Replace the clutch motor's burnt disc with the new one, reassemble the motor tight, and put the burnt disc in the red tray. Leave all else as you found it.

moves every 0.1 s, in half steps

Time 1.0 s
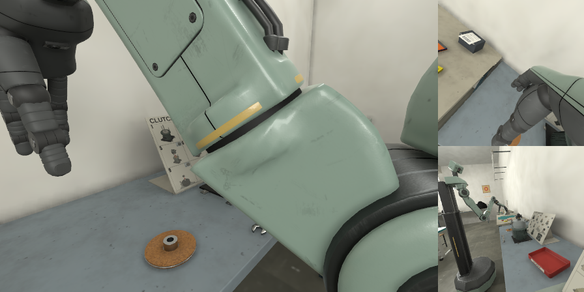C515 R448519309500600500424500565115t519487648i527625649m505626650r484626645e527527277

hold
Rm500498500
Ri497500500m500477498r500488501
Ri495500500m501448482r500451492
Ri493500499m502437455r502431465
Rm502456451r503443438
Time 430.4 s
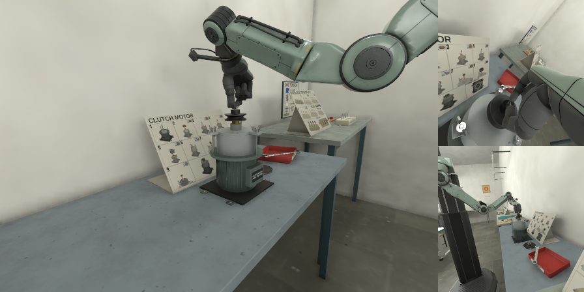C515 R515518430505599510545489589005t522538628i524570631m508554576r487552567e575494360

R502502502500426500500t500498500i500501500
R502502502500418500500i500501500
R500502502500414500500t500497500i500503500
R500500502500416500500t500495500i499507499m500499504r500498503
R500500502500420502500i499507499m500499507r500497507
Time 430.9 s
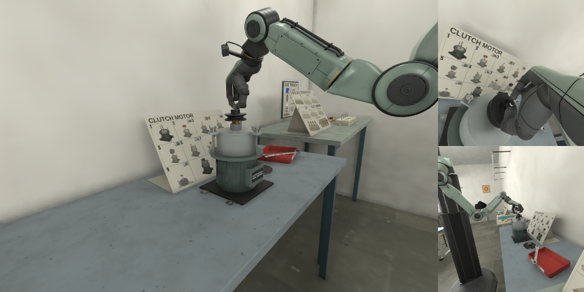C515 R515518431497600510464490593013t522532628i524576631m508553578r487551569e592507358

R500500502500422502500t500499501i499504500m500500507r500497508
R500500502500422502500t500502500i500501500m500500507r500499507
R498500502500424502500t500504500i500499500m500500507r500500505
R498500502500424502500r500500503
R496500501498422502500
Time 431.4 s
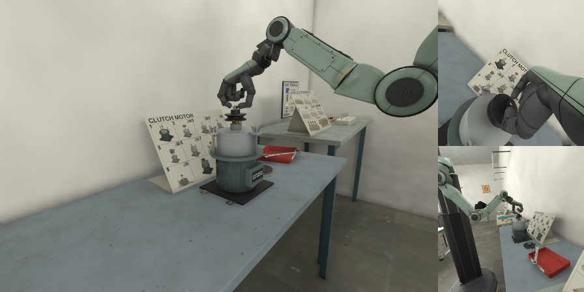C515 R514518431491599506411490545011t522535629i523578630m508553589r487549579e600508365

R498500502498420502500r500500501
R498500502498418502500
R498498502498418500500
R498498500498420500500
R498498498498426502500
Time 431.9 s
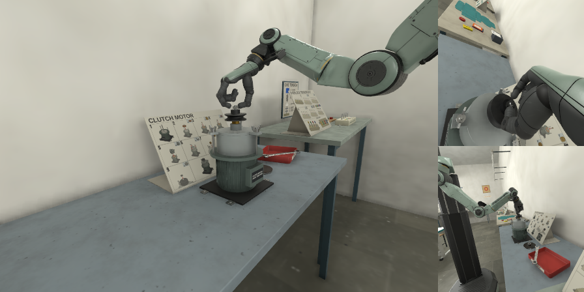C515 R513518430490600498405490471011t522536629i523578630m508553589r487549580e596497381

R498498500498430502500
R498498500498434500500
R498498498500440500500
R498498498500446500500
R498498498500450498500
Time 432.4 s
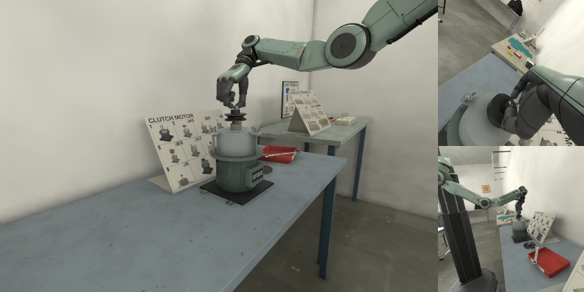C515 R513518430493599492437490423011t522535629i523578630m508553589r487549580e586480394

R500498498500464498500
hold
R502498500500498500500
hold
hold
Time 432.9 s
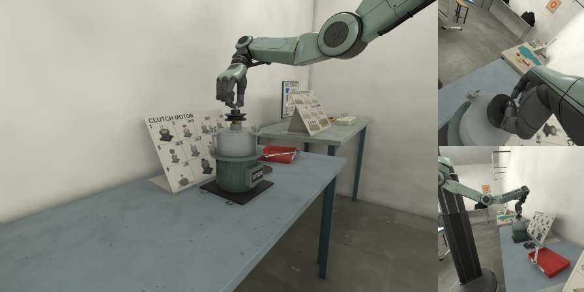C515 R513518430494599491446490417011t522535629i523578630m508553589r487549580e582473397

hold
Rt500501500i500498500
Rt500504500i500495500
hold
Rt500503500i500495500
Rt501497500i501495500
Ri501495500
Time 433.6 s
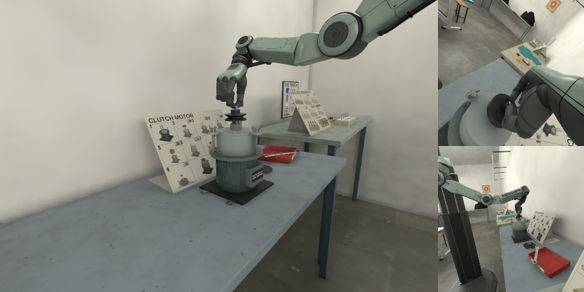C515 R513518430494599491446490417005t522538629i524571631m508553589r487549580e582473397

Rt500500499i500499499
Rt500504499i500497498m500500498r500500498
Rt500506498i500497497m500500496r500500496
Rt500504498
R500500500500506500500t500504498i501495498m500500496r500500497
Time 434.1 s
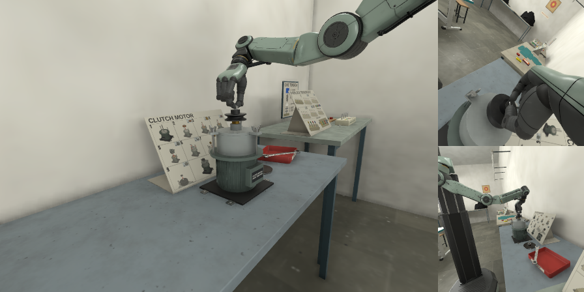C515 R513518430494599492446490417004t522538628i524570630m508553586r487549576e582473397

R500500500500526500500m500500496r500500497
R502500500500546500500m500500496r500500497
R502500500500552500500t501506499i501495498m500500496r500501497
R502500500500554502500t501507498i501494497m500500496r500501497
R502502500500562502500i501493497m500500497r500501497
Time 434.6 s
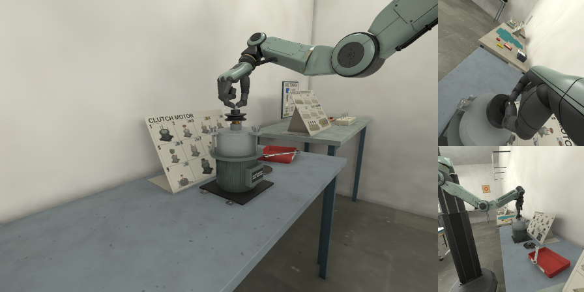C515 R513518430492599495418490444004t522538628i524569631m508553579r487550571e590487389

R502502500500568500500t501508497i501492496m500501497r500501497
R502502500500572500500r500501497
R502502500500578500500r500501498
R502502498500582500500
R502502498500580500500
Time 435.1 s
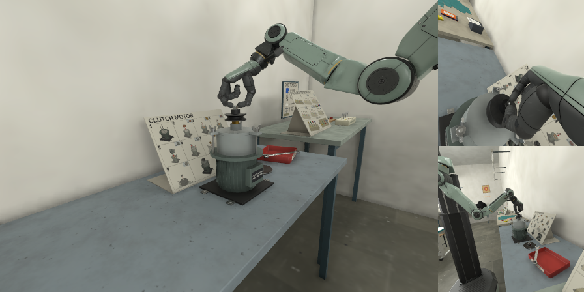C515 R514518431490600501401490512004t522539628i524569631m508554576r487551568e599503374

R502502498502578500500
R502502498502578500500
R501502496502578500500
R501502496502576500500
R500502498500576500500
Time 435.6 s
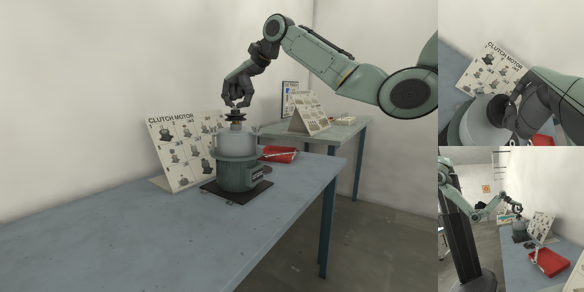C515 R514518431492599507430490571004t522539628i524569631m508554576r487551567e598509360

R500502498500578498500
R499502496500578498500
R499502496500582498500
R498502498500584498500
R498502498501584496500
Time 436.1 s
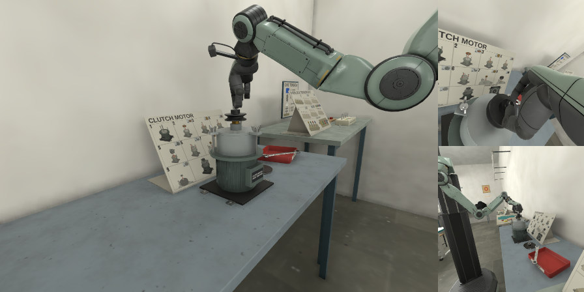C515 R515518430499600510507490599004t522538629i524569631m508554576r487551567e585503357

R496502498501580496500
R496502498500574498500
R498502498500546498500
hold
hold
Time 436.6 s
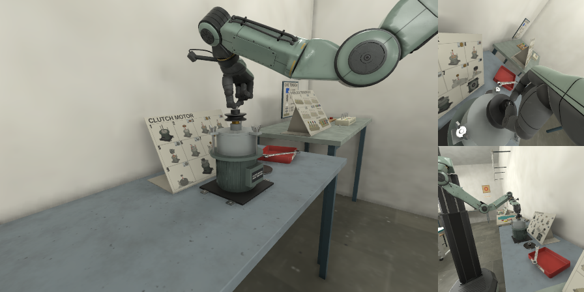C515 R516518430505599509554489583004t522539628i524569631m508554576r487551567e572492361

Rt501506498i501494497
R498502502500494500500t500502499i500498499
R498502502500468500500t500499500i500501500
R499502504500438500500
R502502502500424500500t500499500i500501500
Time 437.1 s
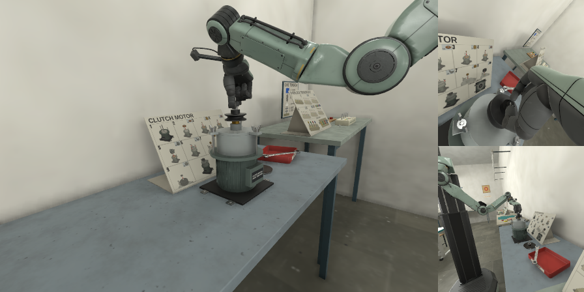C515 R515518430504599510539490591005t522538628i524570631m508554576r487551567e578497359

R502502502500418500500t500499500i500501500
R499502504500416500500t500497500i500503500
R499500504500418500500t500495500i499507499m500499504r500499503
R499500504500420502500t500495500m500499508r500498507
R500500502500420502500t500499500i499503500m500498509r500497508
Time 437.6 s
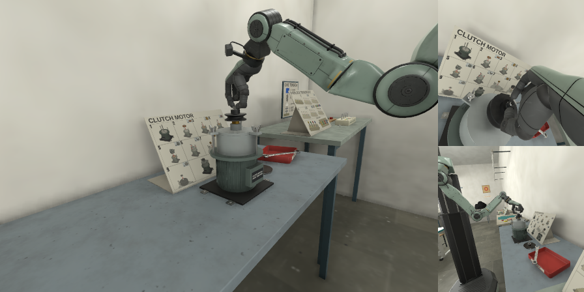C515 R514518431497600509457490590014t522532628i523577630m509553581r487550571e594508358

R500500502500422502500t500502500m499500507r500499507
R498498502500424502500t500503500m499500505r500500505
R498498502500424502500r500500503
R498500502498422502500m500500502r500500502
R498500502498420502500
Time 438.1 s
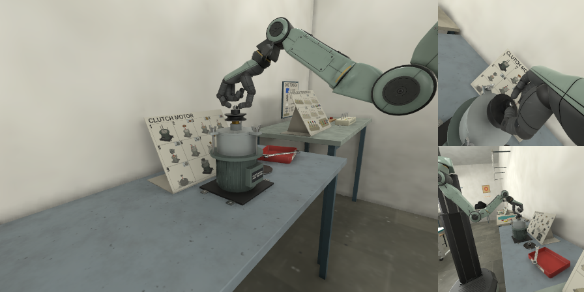C515 R514518431492600504408491538011t522535628i523578631m508552589r487548579e600507368

R498498502498420502500
R498498500498418502500
R498498500498420502500
R498498500498426502500
R498498500498428500500
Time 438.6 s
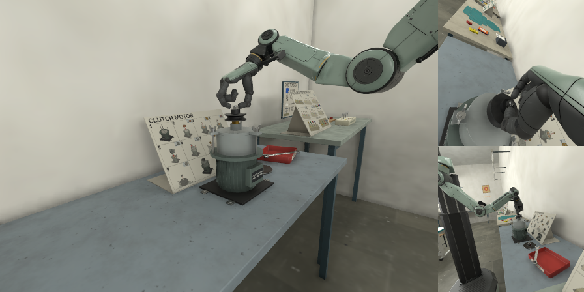C515 R513518430490599497407490465011t522535628i523578631m508552589r487549580e594494384

R498498498498434500500
R498498498500442500500
R498498498500446500500
R498498498500450500500
R500498498500466500500
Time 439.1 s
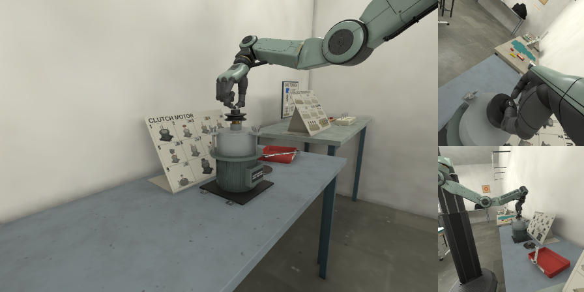C515 R513518430493599492437490423011t522535628i523578631m508552589r487549580e584475396

R500498498500486500500
hold
R502498500
hold
hold
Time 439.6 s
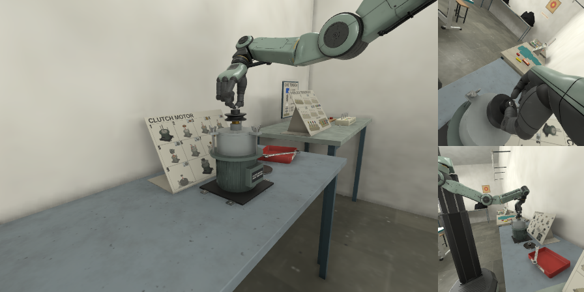C515 R513518430494599492446490417011t522535628i523578631m508552589r487549580e582473397

Rt500502500i500497500
Rt500504500i500495500
Ri500495500
Rt500503500i501495500
Rt501497500i501495500
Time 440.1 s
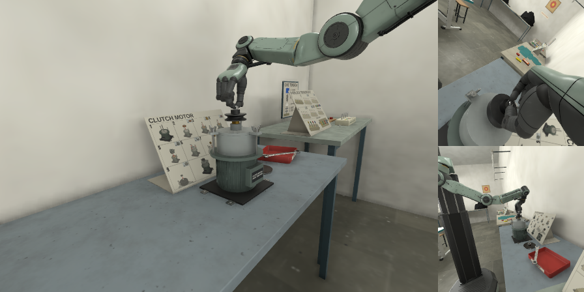C515 R513518430494599492446490417005t522538629i524572631m508552589r487549580e582473397

Ri501495500
Rt500499499i500499499
Rt500504499i500497498m500500499r500500499
Rt500507498i501495497m500500496r500500496
Rt500508497i501493496
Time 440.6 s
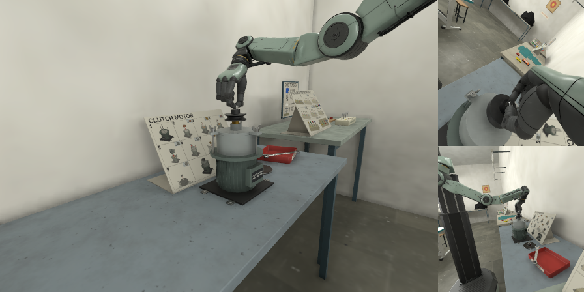C515 R513518430494599492446490417004t522538628i525569630m508552587r487549577e582473396

R500500500500506500500m500500496r500500496
R500500502500526500500t501508497i502492496m500500496r500500497
R502500502500544500500m500500496r500500497
R502500500500552500500m500500496r500501497
R502502500498556500500m500500496r500501497
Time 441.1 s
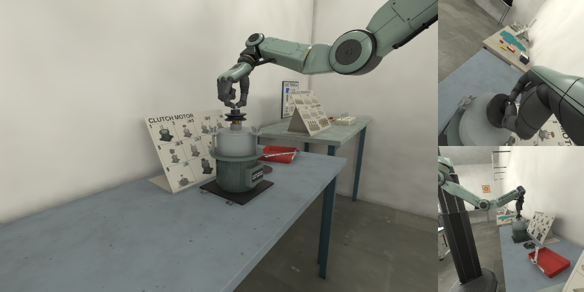C515 R513518430492600494421490440003t523539628i525569630m508552580r487549572e588484392

R502502500498562500500
R502502500500568500500m500501497r500501497
R502502498502572500500
R502502498502578500500
R502502498500580502500m500501499r500501499
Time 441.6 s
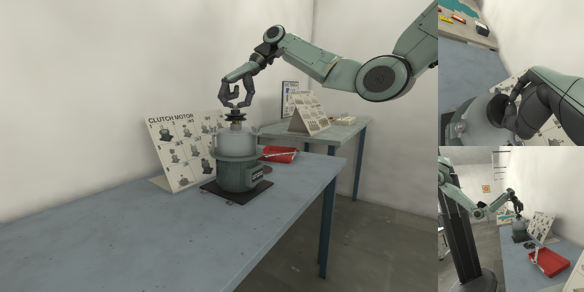C515 R513518431490600500401490504004t523539628i525569630m508553577r487551568e598501377

R502502498500578502500
R502502498502578500500
R501502496502576498500
R501502496500576500500
R501502496500576500500
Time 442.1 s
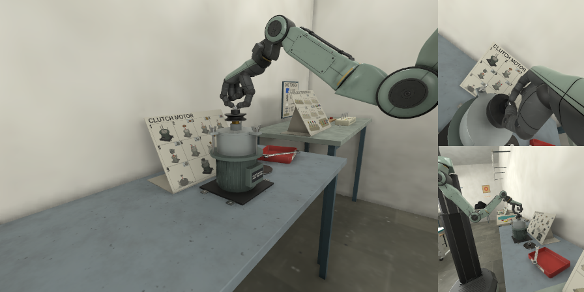C515 R514518431492599506424490565004t522539628i525569630m508554576r487551568e600508363

R501502496502576498500
R499502496502578498500
R499502496500578498500
R498502498500580498500
R498502498500584498500
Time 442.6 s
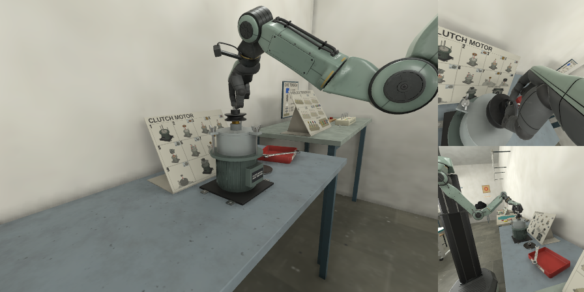C515 R515518431499599510497490599005t522538628i525569630m508554576r487551568e589505357

R497502496500584498500
R496502498501582496500
R496502498501576496500
R496500498500548498500
hold
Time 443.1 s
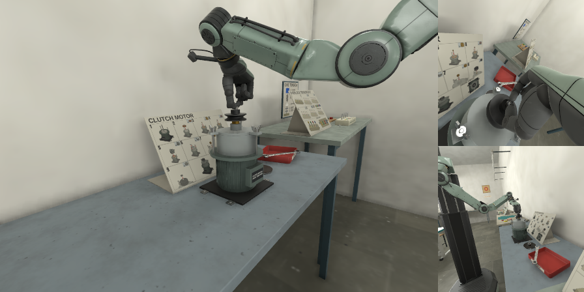C515 R516518430505599509554489584004t522538628i525569630m508554576r487551568e573492360

hold
Rt502506497i501494497
R498502502500494498500t501502499i500498499
R498502502500468500500t499500500i500501500
R498502504498438500500t500499500
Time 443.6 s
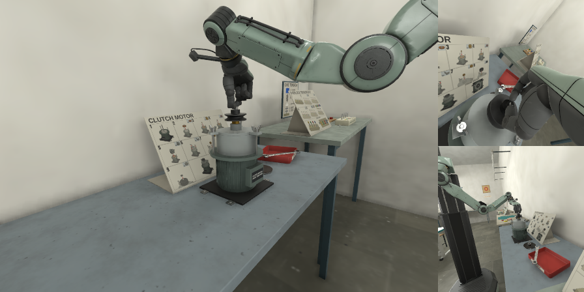C515 R515518430504599510539490591005t522538628i525570631m508554576r487551568e575495360

R499502504498424500500t500498500i500501500
R502502502500418500500i500501500
R502502502502416500500t500497500i500503500
R500500502502418500500t500495500i499507500m500499503r500499503
R499500504500420502500m500498508r500499506
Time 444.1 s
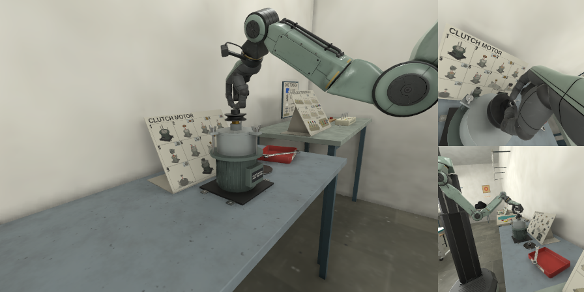C515 R515518431497599510465490593013t522533628i525576631m508553578r487551570e592507357

R499500504500420502500t500500501i498503500m500498509r500499506
R500500502500422502500t500503501m500500507r500499506
R498500502500424502500m500500505r500499505
R498500502498422502500m500500504r500499504
R498500502498420502500r500499503
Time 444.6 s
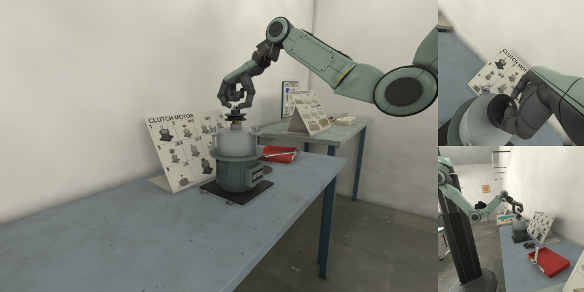C515 R514518431491600505411490545011t522535629i523577631m508552589r487549579e600508365

R498500502500420502500
R498500500500420502500
R498498500498418500500
R498498500498420500500
R496498499498424502500
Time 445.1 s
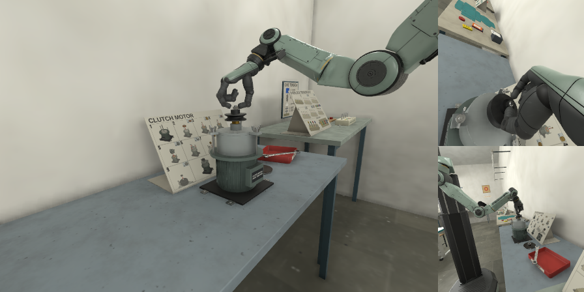C515 R513518430490600498405490471011t522535629i523577631m508552589r487548580e596497381

R498500500498428500500
R498498498498434500500
R498496498498442500500
R500498498500448500500
R500498498500450500500
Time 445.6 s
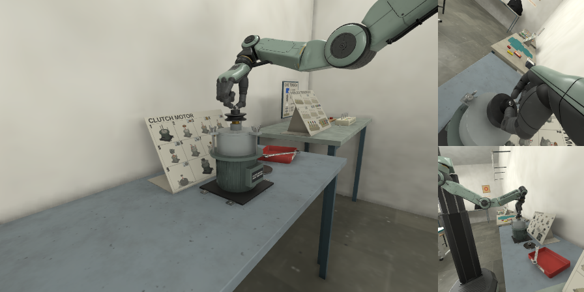C515 R513518430493599492437490423011t522535629i523577631m508552589r487548580e586480394

R500498498500464500500
hold
R500500500500498498500
hold
R500498500500500500500
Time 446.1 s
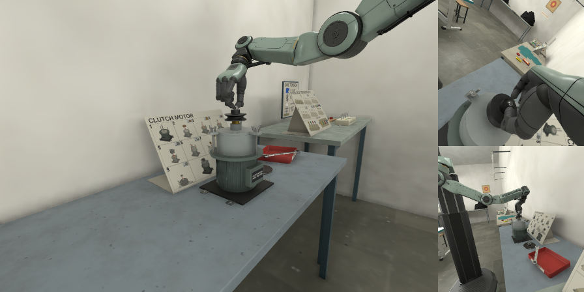C515 R513518430494599491446490417011t522535629i523577631m508552589r487548580e582472397

Ri500499500
Rt500504500i500496500
Rt500505500i500495500
Ri501495500
Rt500498500i500495500
Rt500497499i500495500
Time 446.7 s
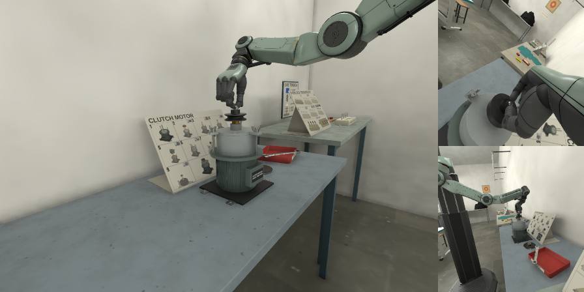C515 R513518430494599491446490417005t522537629i524571631m508552589r487548580e582472397

Ri500498500
Rt501502498i501498498r500500499
Rt501506498i501496497m500500497r500500497
Rt501508497i501493496m500500496r500500496
Rt501506498i501494497m500500496r500500496
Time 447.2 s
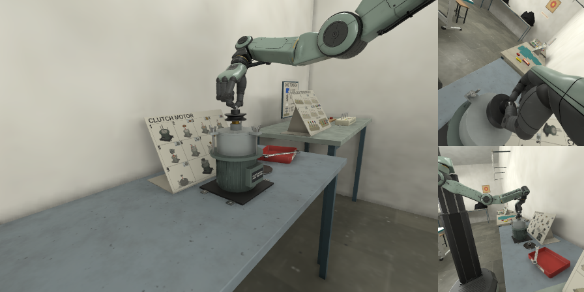C515 R513518430494599491446490417004t522538628i524569630m508552586r487548576e582472397

R502500500500516500500t500507498i501493497m500500496r500500497
R502500502500538500500t500508498i501492497m500500496r500500497
R502502502500550500500m500500496r500500497
R502502500500554502500m500500496r500501497
R502502500500558502500m500500496r500501497
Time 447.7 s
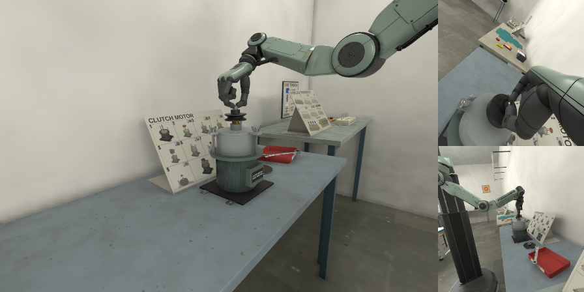C515 R513518430491599495418490444003t522539629i524569631m508552579r487549571e589485391

R502504500500566500500
R502504500500572500500m500501498r500501497
R502504500500574500500
R502504500500578500500m500502498r500501498
R502504500500580500500
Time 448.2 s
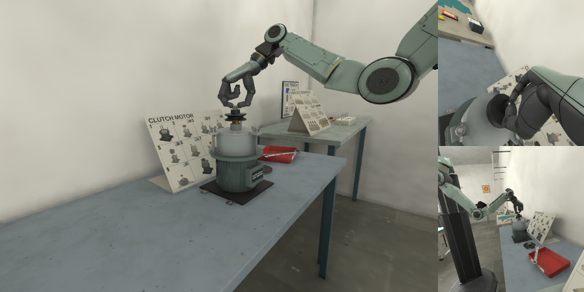C515 R513518431490600501401490511004t522539629i524569631m508554576r487551568e598502376

R502502498500580502500
R502502498500578500500
R500504498502576500500
R500502498502576500500
R500502498500576500500
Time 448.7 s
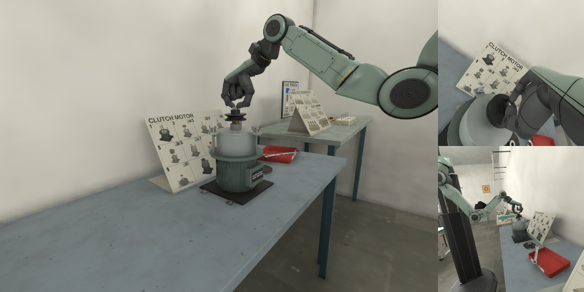C515 R515518431493599507435490575004t522539629i524569631m508554575r487551567e599509362

R500504498500576498500
R498502498502578498500
R498502498502580498500
R498504498500582498500
R498504498500584498500
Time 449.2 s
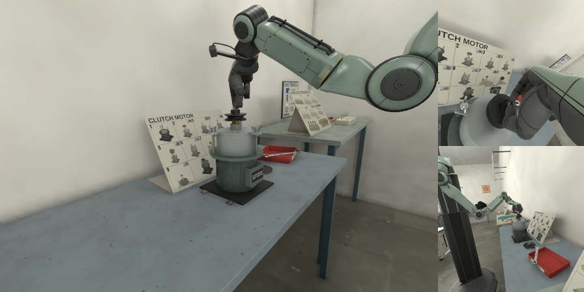C515 R515518431500599510505490599004t521538629i524569631m508554575r487551567e587504357

R496502498500584498500
R496502498500580498500
R496502498500564498500
R498502500500532498500
hold
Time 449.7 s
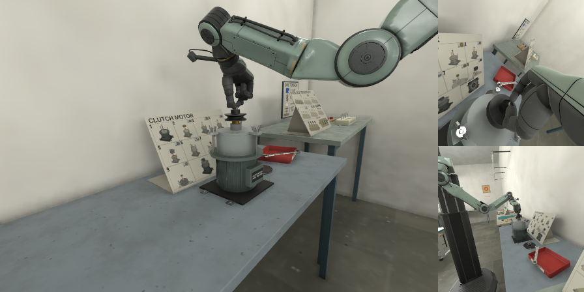C515 R516518430506599509554489583004t521539629i524569631m508554575r487551567e572492361

R498502502
hold
Rt501504498i501495497r500501500
Rt500501500i500499500r500501500
R498502502500484500500t500499500i500501500r500499500
R498502502498454500500r500499500
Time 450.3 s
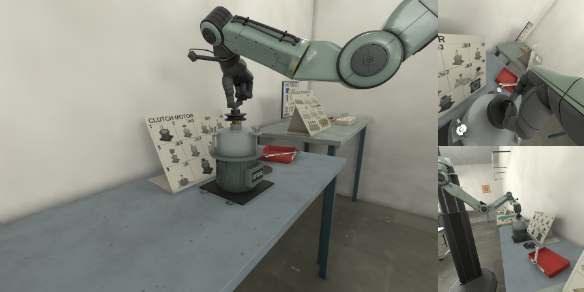C515 R515518430505599509546489588005t521538628i524570631m508554575r487551567e573493360

R500502502498432500500t500498500i500501500
R502502502500422500500t500498500i500501500
R502500502502418500500t500494501i499505500
R499500504500418502500t501494501i499509499m500499506r500499505
R498500504500418502500t501497500i499507499m500497509r500499508
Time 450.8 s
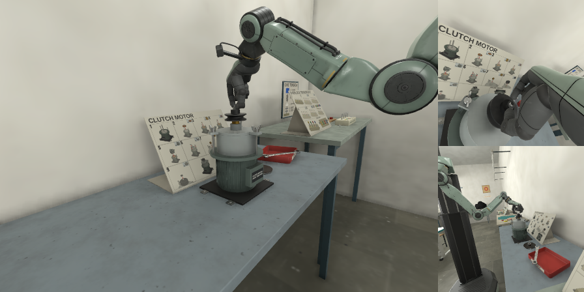C515 R515518431498600510473490596015t521531629i523577631m508553579r487550570e590506357

R499500504500420502500t501501499i500502499m500498509r500500508
R500500502500422502500t500503499i500499500m500500507r500499506
R498500500500424502500t500503500m500501505r500499504
R498500502500424502500r500499503
R498500502498422502500
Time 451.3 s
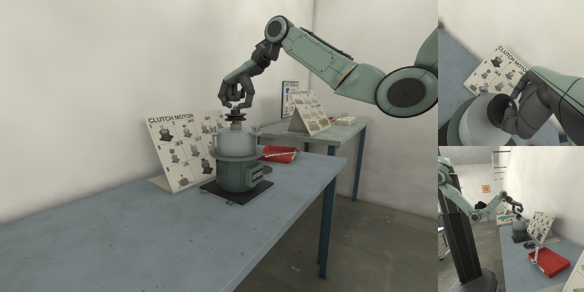C515 R514518431492600506415490552012t522535629i523578631m508553589r487548579e600508363

R498498502498422502500m500500501
R498500502498422502500
R496500501498420502500
R496498499498418502500
R498498500498422502500
